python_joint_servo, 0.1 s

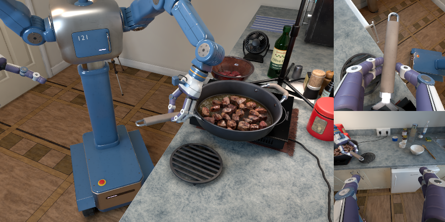R joints 165 30 98 37 -35 2, 649 -243 1228, 63 58 -52, 69 -72 3, 126, tips 0 -75 146, 12 74 147, -12 74 147. L joints 127 10 59 28 -70 -11, 685 189 1058, 7 -52 -85, -99 -12 -1, 22, tips 0 20 144, 12 -19 146, -12 -19 147. Torso joints 729. Camera 1363 -79 1634, -75 27 -61, 34 94 0
right.servo_j([2.877, 0.517, 1.710, 0.643, -0.606, 0.035])
right.gripper.move(0.126)
right.move_thumb(0.000, -0.075, 0.146)
right.move_index(0.012, 0.074, 0.147)
right.move_middle(-0.012, 0.074, 0.147)
left.servo_j([2.219, 0.169, 1.023, 0.488, -1.216, -0.200])
left.gripper.move(0.022)
left.move_thumb(0.000, 0.020, 0.144)
left.move_index(0.012, -0.019, 0.146)
left.move_middle(-0.012, -0.019, 0.147)
torso.move(0.729)

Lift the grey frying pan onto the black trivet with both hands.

right.servo_j([2.873, 0.514, 1.707, 0.647, -0.609, 0.033])
left.servo_j([2.191, 0.166, 0.975, 0.494, -1.201, -0.149])
left.gripper.move(0.007)
left.move_thumb(0.000, -0.011, 0.128)
left.move_index(0.012, 0.007, 0.134)
left.move_middle(-0.012, 0.008, 0.135)
